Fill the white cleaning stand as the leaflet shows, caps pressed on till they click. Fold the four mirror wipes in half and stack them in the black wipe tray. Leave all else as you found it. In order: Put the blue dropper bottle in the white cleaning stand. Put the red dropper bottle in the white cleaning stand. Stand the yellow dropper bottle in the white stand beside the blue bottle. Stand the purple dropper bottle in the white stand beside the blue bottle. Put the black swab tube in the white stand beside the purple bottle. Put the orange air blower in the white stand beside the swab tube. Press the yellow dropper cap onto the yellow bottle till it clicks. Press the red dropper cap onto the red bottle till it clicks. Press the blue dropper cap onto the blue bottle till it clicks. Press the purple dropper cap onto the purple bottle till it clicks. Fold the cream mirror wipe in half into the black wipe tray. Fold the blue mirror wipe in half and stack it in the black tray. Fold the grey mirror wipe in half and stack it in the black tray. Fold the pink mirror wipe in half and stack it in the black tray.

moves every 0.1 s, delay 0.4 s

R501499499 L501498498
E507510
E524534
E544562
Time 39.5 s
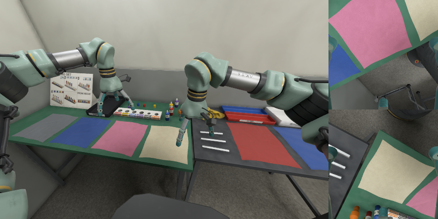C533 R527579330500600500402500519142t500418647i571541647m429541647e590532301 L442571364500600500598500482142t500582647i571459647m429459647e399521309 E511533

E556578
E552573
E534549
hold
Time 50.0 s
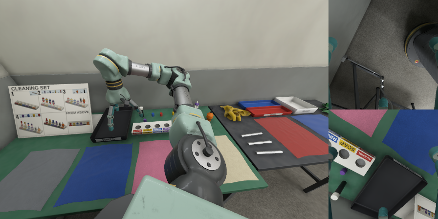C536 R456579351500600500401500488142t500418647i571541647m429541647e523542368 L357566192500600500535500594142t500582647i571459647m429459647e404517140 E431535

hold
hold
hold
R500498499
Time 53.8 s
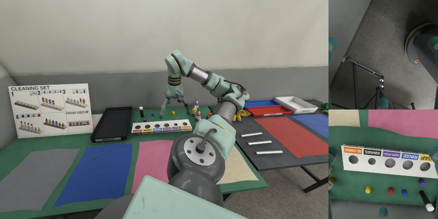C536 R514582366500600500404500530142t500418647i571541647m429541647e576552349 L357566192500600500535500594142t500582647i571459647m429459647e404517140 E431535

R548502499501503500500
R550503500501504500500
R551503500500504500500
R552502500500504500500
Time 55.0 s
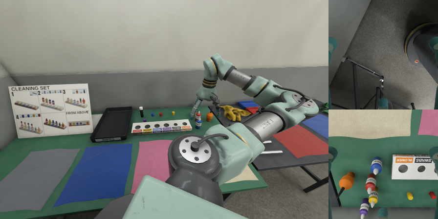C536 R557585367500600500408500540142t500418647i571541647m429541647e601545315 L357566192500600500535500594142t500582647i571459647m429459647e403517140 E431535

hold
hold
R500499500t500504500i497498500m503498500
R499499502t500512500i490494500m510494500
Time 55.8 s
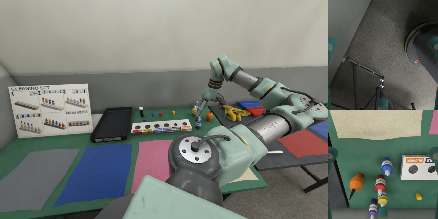C536 R561585367500600500409500541137t500423647i566538647m434538647e602546314 L357566192500600500535500594142t500582647i571459647m429459647e403517140 E431535

R498501508t500505500i490494500m510494500
R498502508t500506500i490494500m510494500
R498503507t500508500i490494500m510494500
R499503507t500508500i490494500m510494500
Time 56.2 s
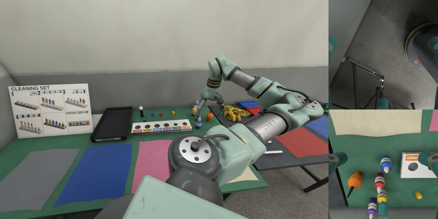C536 R560586370500600500409500541111t500434647i554531647m446531647e601546316 L357566192500600500535500594142t500582647i571459647m429459647e403517140 E431535

R499503506t500509500i490494500m510494500
R499503506t500509500i491495500m509495500
R499503504t500509500i496497500m504497500
R499504503t500511500i497498500m503498500
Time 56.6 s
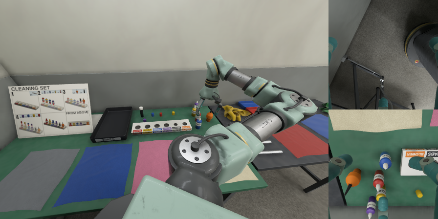C536 R559587373500600500409500541087t500443647i542524647m458524647e600546319 L357566192500600500535500594142t500582647i571459647m429459647e403517140 E431535

R499504503t500502500i495497499m505497499
R499505503t500510498i484491495m516491495
R499505503t500502500i499499500m501500500
R500506502t500511498i492496498m508496498
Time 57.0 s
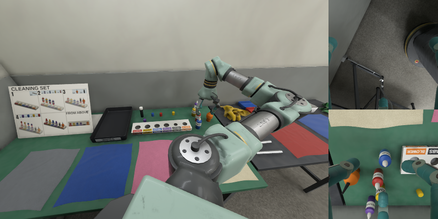C536 R558589375501600500409500541068t500455647i535520647m465520647e599547320 L357566192500600500535500594142t500582647i571459647m429459647e403517140 E431535

R500506502t500501501i508505502m492505502
R500507502
R500508502t500497501
R500508501
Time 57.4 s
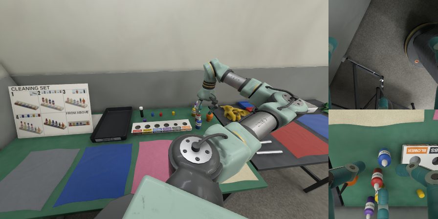C536 R558591376501600500409500541051t500462646i527515645m473516645e598549321 L357566192500600500535500594142t500582647i571459647m429459647e403517140 E431535

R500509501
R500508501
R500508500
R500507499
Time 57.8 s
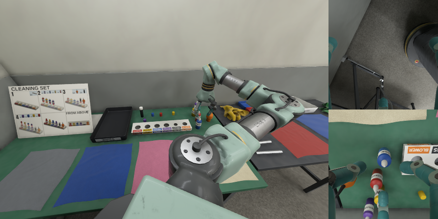C536 R558594377501600500409500541060t500462647i533519646m467519646e598550322 L357566192500600500535500594142t500582647i571459647m429459647e403517140 E431535

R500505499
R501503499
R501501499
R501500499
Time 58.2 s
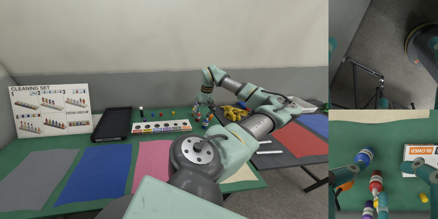C536 R557598378501600500409500541061t500462647i533519646m467519646e598552322 L357566192500600500535500594142t500582647i571459647m429459647e403517140 E431535

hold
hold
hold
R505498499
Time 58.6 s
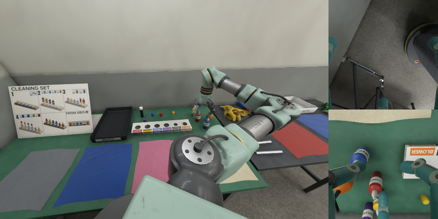C536 R558599378501600500409500541061t500462647i533519646m467519646e598553322 L357566192500600500535500594142t500582647i571459647m429459647e404517140 E431535

R511498499
R517497499
R521497499
R523497499e506500490
R522499499
R518502498
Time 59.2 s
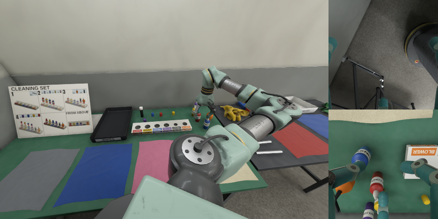C536 R560599378501600500409500541061t500462647i533519646m467519646e599553320 L357566192500600500535500594142t500582647i571459647m429459647e404517140 E431535

R514506498
R509508498
R505508499
R503505499
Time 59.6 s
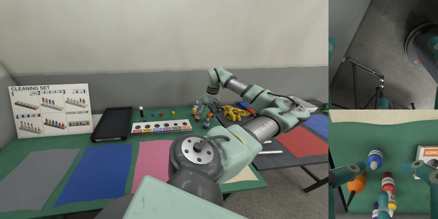C536 R567599378500600500409500541061t500462647i533519646m467519646e601553317 L357566192500600500535500594142t500582647i571459647m429459647e403517140 E431535

hold
hold
hold
R500501499t500504500i497498500m503498500
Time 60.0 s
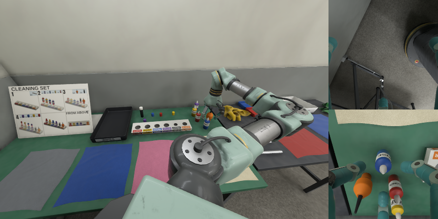C536 R570602378500600500409500541061t500462647i533519646m467519646e601554316 L357566192500600500535500594142t500582647i571459647m429459647e403517140 E431535

R500504499t500505500i496498500m504498500
R500508499t500505500i496498500m504498500
R500512499t500501500i499499500m501499500
R500515499t500506498i493496498m507496498
R500516499t500501500i498499500m502499500
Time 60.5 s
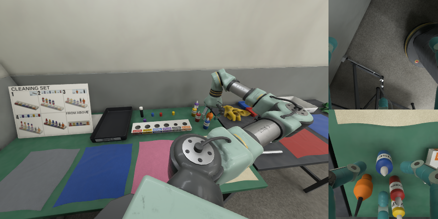C536 R570603378501600500409500541055t500465647i531518646m469518646e601555316 L357566192500600500535500594142t500582647i571459647m429459647e403517140 E431535

R500516499t500505499i494497499m506497499
R501514499t500498501i502501501m498501501
R501510499i502501501m498501501
R501506499
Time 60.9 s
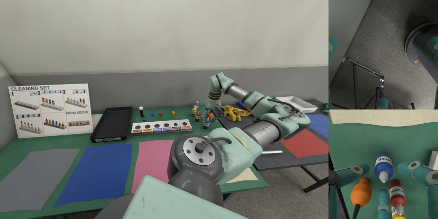C536 R570608378500600500409500541045t500470646i526515645m474515645e601558316 L357566192500600500535500594142t500582647i571459647m429459647e403517140 E431535

hold
hold
R500499499
hold
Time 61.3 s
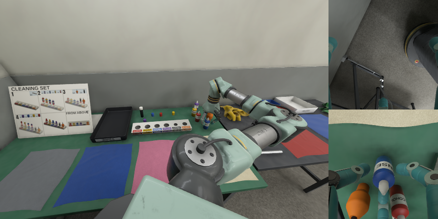C536 R570613378501600500409500541048t500468646i527516646m473516647e601561315 L357566192500600500535500594142t500582647i571459647m429459647e403517140 E431535

hold
Rt500505500i496497500m504497500
hold
Rt500505500i496497500m504497500
Rt500505500i495498500m505498500
Rt500505500i495498500m505498500
Rt500505500i495498500m505498500
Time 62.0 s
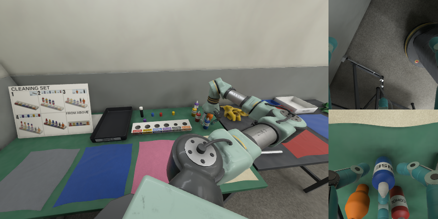C536 R570613378501600500409500541044t500470647i526515647m474515647e601561315 L357566192500600500535500594142t500582647i571459647m429459647e403517140 E431535

Rt500499500i500499500m504497500
Rt500499500m504497500
Rm504497500
Rm505497500
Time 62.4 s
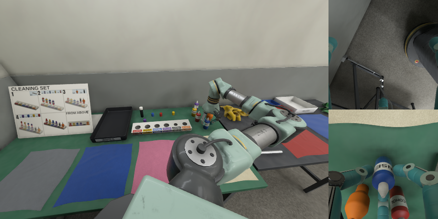C536 R570613378500600500409500541033t500476647i521513647m479512647e601561315 L357566192500600500535500594142t500582647i571459647m429459647e403517140 E431535

Rm505497500
Rt500503499i496498499m503498499
R501499499t500507498i491496497m507496496
Rt500510496i487493494m510494493
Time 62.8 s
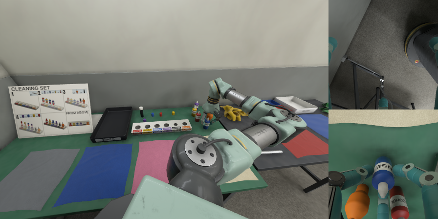C536 R570613378501600500409500541030t500475647i522512647m484509647e601561315 L357566192500600500535500594142t500582647i571459647m429459647e403517140 E431535

Ri489494495m509495494
Rt500508497m509495495
hold
hold
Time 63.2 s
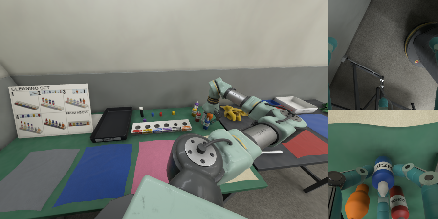C536 R570613378501600500409500541027t500476647i521512647m486508647e601561315 L357566192500600500535500594142t500582647i571459647m429459647e403517140 E431535

R500490499
R500481499
R499471499
R498467499e499484504
R493473498e498487506
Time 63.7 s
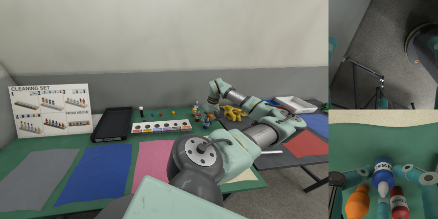C536 R570613378501600500409500541026t500477646i521512647m486508646e601560315 L357566192500600500535500594142t500582647i571459647m429459647e403517140 E431535

R488484498
R479492497
R470494497
R461495496
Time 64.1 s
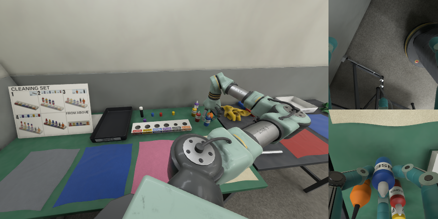C536 R569604378501600500409500541026t500477646i521512647m486508646e601555316 L357566192500600500535500594142t500582647i571459647m429459647e403517140 E431535

R453496496
R447496496e481508531
R442496496
R439497495
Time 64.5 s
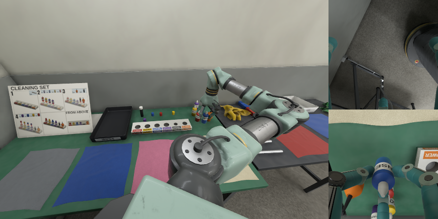C536 R557600384501600500409501541026t500477646i521512647m486508646e594554327 L352565199500600500536500593142t500582647i571459647m429459647e398516148 E431535

R438497495
R437498495
R439498495
R442498496
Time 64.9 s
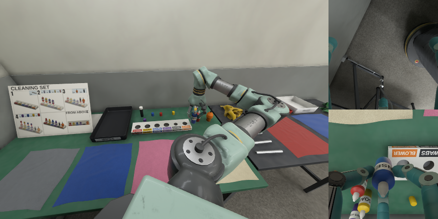C536 R542599376501600500409501541026t500477646i521512647m486508646e591556332 L357565192500600500535500594142t500582647i571459647m429459647e404516140 E431535

R445498496e460503534
R448500497500500501500i491493495m508496496
R451503498
R457506499
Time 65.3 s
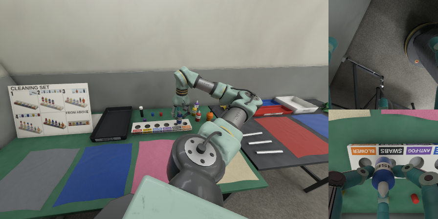C536 R520599375501600500409501541026t500477646i521512647m486508646e579556345 L357565192500600500535500594142t500582647i571459647m429459647e404516140 E431535

R463506499t500509497i489492495m509494496
R472504499t500510496i487492494m510494495
R481503499t500509496i489493495m509494495
R490501499t500508497i490493496m508495496
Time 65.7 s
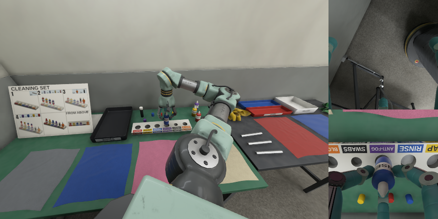C536 R501601374501600500409501541026t500477646i521512646m486508646e566557355 L357566192500600500535500594142t500582647i571459647m429459647e404517140 E431535

hold
hold
hold
R501499499
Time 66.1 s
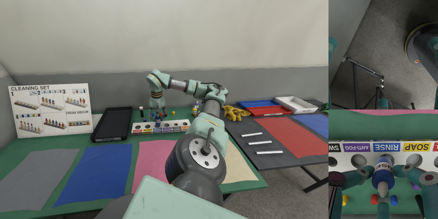C536 R492603374501600500409501541026t500477646i521512646m486508646e559556359 L357566192500600500535500594142t500582647i571459647m429459647e404516140 E431535

R501501499
R501503499
R501505498
R501506498
R501507499
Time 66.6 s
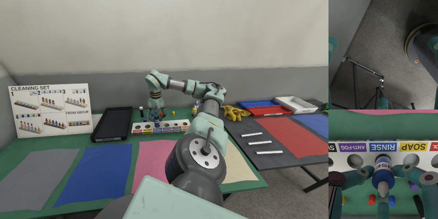C536 R491603374500600500409500541026t500477646i521512646m486508646e559556359 L357566192500600500535500594142t500582647i571459647m429459647e404516140 E431535

R501508499
R501508499
R501507499
R501505499
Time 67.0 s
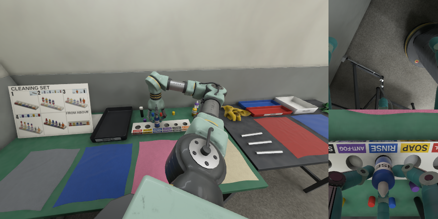C536 R491606374500600500409500541026t500477646i521512646m486508646e560556359 L357566192500600500535500594142t500582647i571459647m429459647e404516140 E431535

R501504499
hold
hold
R500499499
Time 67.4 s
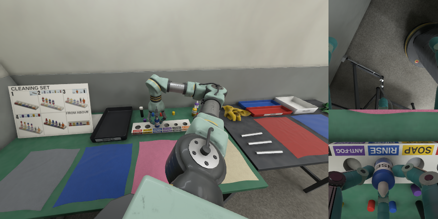C536 R491609374500600500409500541026t500477646i521512646m486508646e560556359 L357566192500600500535500594142t500582647i571459647m429459647e404516140 E431535

Ri489494496m507495497
hold
hold
Rt500504499i495496498m504498498
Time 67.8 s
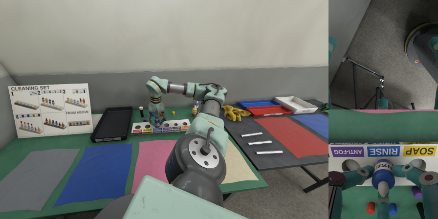C536 R491610374500600500409500541026t500477646i521512646m486508646e560556358 L357566192500600500535500594142t500582647i571459647m429459647e404516140 E431535

Rt500499500i501500500m501500500
Rt500498500i502500500m499501500
Rt500497500i503501500m498501500
Rt500497500i503502500m497502500
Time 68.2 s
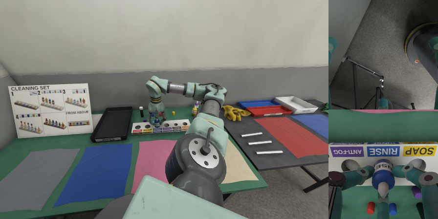C536 R491610374500600500409500541027t500477646i520512647m485508647e560556359 L357566192500600500535500594142t500582647i571459647m429459647e404516140 E431535

Rt500493500i507504500m490506500
Rt500493500m487507500
hold
hold
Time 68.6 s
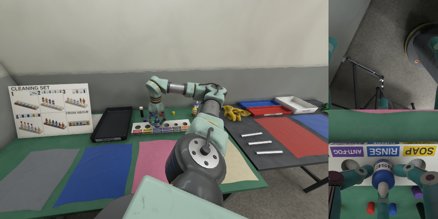C536 R491610374500600500409500541033t500473647i523513647m483510647e560556359 L357566192500600500535500594142t500582647i571459647m429459647e404516140 E431535

Rt500499500
Rm499501500
hold
hold
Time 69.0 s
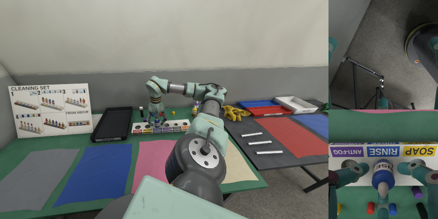C536 R491610374500600500409500541051t500467647i529517647m471516647e560556359 L357566192500600500535500594142t500582647i571459647m429459647e404516140 E431535

R501489499t500497500i503502500m497502500
R501479499
R501467499m498501500
R501461499500499500500
R502465499500496500500
R504474500500492500500
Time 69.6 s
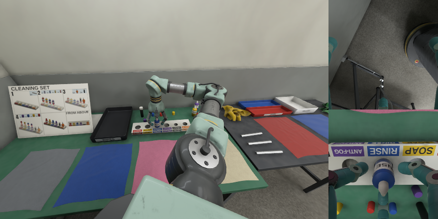C536 R491607374500600500409500541056t500464647i531518647m469518647e560556359 L357566192500600500535500594142t500582647i571459647m429459647e404516140 E431535

R512483502500487500500e502500498
R520488504500484500500e509503495
R529491506500482500500
R534493507500481500500
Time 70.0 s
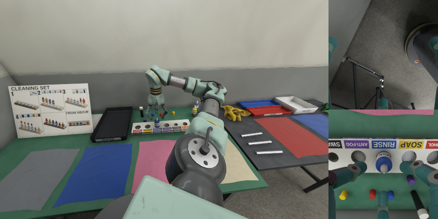C536 R492596374500600500407500537058t500463647i532519647m468518647e559554359 L357566192500600500535500594142t500582647i571459647m429459647e404516140 E431535

R539494508500481499500
R542495510501481499500e529491482
R543496511501481500500
R543497511500481500500
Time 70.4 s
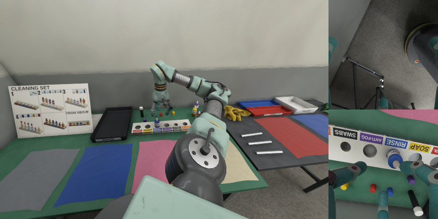C536 R501593376500600500401500516058t500463647i532519647m468518647e565555356 L357566192500600500535500594142t500582647i571459647m429459647e404516140 E431535

R544498510500481500500
R546499511500482500500
R549500512501482500500
R552502513500482500500
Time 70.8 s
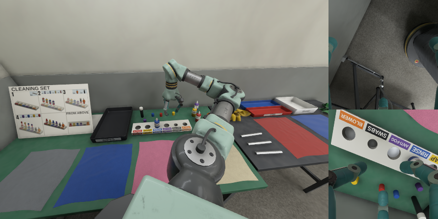C536 R515592380500600500400500493058t500463647i532519647m468518647e575553349 L357567192500600500535500594142t500582647i571459647m429459647e404517140 E431535

R553503514500482499500e520492478
R553504514500482499500e517493480
R552505515501482500500e514495483
R549506515501482500500e511495486
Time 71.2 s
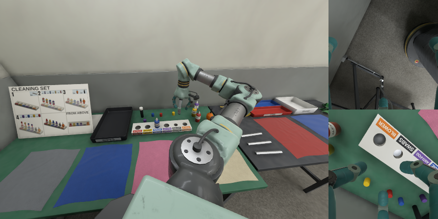C536 R532593385500600500404500471058t500463647i532519647m468518647e584550340 L357567192500600500535500594142t500582647i571459647m429459647e404517140 E431535

R542510513501485500500
R534513510500490499500
R523512507500494499500
R516511505
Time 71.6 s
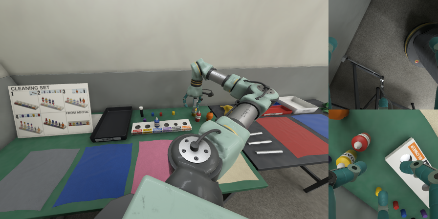C536 R550594391499600500413499450058t500463647i532519647m468518647e590547334 L357565192500600500535500594142t500582647i571459647m429459647e404516140 E431535

R509507503501499500500
hold
hold
hold
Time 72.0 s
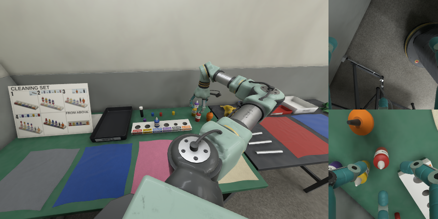C536 R560599395500600500418500442058t500463647i532519647m468518647e591547332 L357566192500600500535500594142t500582647i571459647m429459647e403516140 E431535

hold
R500501498t500501500i498499500m502499500
R500505498t500505499i494496498m506496498
R500510498t500504500i497498500m503498500
R501513498t500503499i496498499m504498499
R501516498t500506498i492496498m508496498
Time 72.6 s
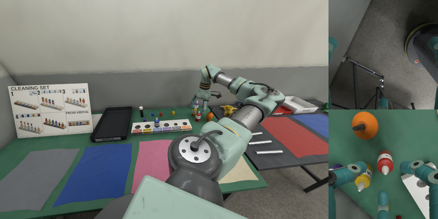C536 R561600395500600500418500442058t500463647i532519647m468518647e591548332 L357566192500600500535500594142t500582647i571459647m429459647e404516140 E431535

R501518497t500502500i498499500m502499500
R500518497t500504500i495497499m505497499
R500515497t500497501i504502501m496502501
R500511498m496502501
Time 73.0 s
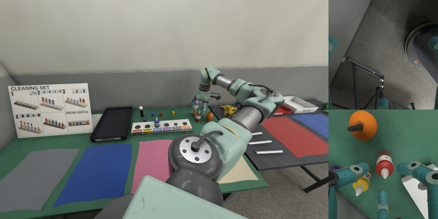C536 R561604395500600500418500442048t500468646i528516646m473516646e592550332 L357566192500600500535500594142t500582647i571459647m429459647e404516140 E431535

R501507498t500497501i504502501
R501504498e499507501
hold
hold
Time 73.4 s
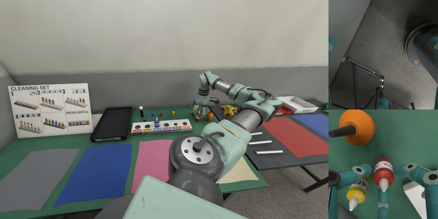C536 R561611394500600500418500442042t500470646i525514646m475514646e592553331 L357566192500600500535500594142t500582647i571459647m429459647e404516140 E431535

hold
hold
Rt500505500i497498500m503498500
Ri496498500m504498500
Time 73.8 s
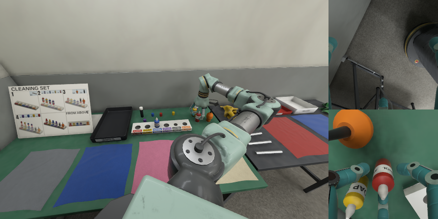C536 R561613394500600500418500442048t500468647i527516646m472516646e592556331 L357566192500600500535500594142t500582647i571459647m429459647e403516140 E431535

Rt500505500
Rt500505500i496498500m504498500
Rt500505500i496498500m504498500
Rt500505500i496498500m504498500
